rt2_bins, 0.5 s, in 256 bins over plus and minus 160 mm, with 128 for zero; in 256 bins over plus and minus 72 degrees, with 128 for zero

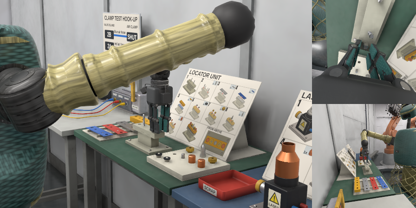R 643 -45 97, 0 0 -100, 98 -17 0, 26. Camera -411 -1201 520, 65 73 -21, 74 -67 0

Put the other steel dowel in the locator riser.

0 125 108 151 128 128 128 197
